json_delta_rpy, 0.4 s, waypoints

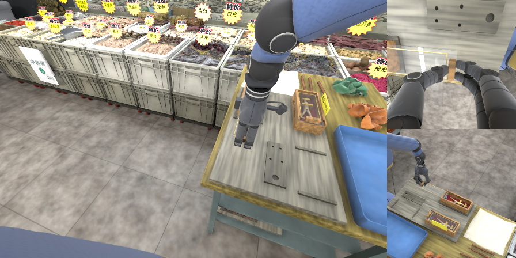R 560 127 91, 9 2 -100, -97 -23 -10, 10, tips 0 -16 176, 15 17 177, -15 16 178. Base. Camera 124 43 521, 61 40 -69, 55 -84 0

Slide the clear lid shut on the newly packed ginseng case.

{"arm": {"position": {"x": 139.3, "y": 31.4, "z": 0.7}, "rotation": {"roll": -0.1, "pitch": -0.6, "yaw": 0.0}, "grip": 0.00, "thumb": {"thumb_x": 0.0, "thumb_y": 25.6, "thumb_z": -13.3}, "index": {"index_x": 0.0, "index_y": -21.9, "index_z": -9.9}, "middle": {"middle_x": 0.0, "middle_y": -21.4, "middle_z": -9.5}}, "base": {"forward": 0.0, "left": -0.1, "turn_left": 0.0}}
